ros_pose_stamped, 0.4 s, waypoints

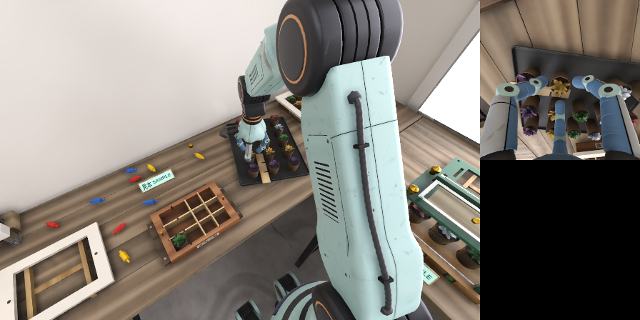R 460 -127 63, 0 0 -100, 74 -67 0, 46, tips 0 -31 147, 26 16 147, -27 16 147. Base. Camera 39 170 657, 53 -33 -78, -52 -85 0
pose: {position: {x: 0.4596, y: -0.1275, z: 0.0626}, orientation: {x: -0.914, y: -0.406, z: 0.000, w: 0.002}}
gripper: {position: 0.0460}
thumb: {thumb_x: 0.0000, thumb_y: -0.0311, thumb_z: 0.1470}
index: {index_x: 0.0264, index_y: 0.0159, index_z: 0.1470}
middle: {middle_x: -0.0269, middle_y: 0.0157, middle_z: 0.1467}
base: {forward: 0.0000, left: 0.0000, turn_left: 0.000}

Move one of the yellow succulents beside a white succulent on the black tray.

pose: {position: {x: 0.4602, y: -0.1276, z: 0.0462}, orientation: {x: -0.914, y: -0.405, z: 0.003, w: -0.001}}
gripper: {position: 0.0463}
thumb: {thumb_x: 0.0000, thumb_y: -0.0312, thumb_z: 0.1469}
index: {index_x: 0.0269, index_y: 0.0160, index_z: 0.1471}
middle: {middle_x: -0.0271, middle_y: 0.0158, middle_z: 0.1471}
base: {forward: 0.0003, left: 0.0003, turn_left: 0.000}
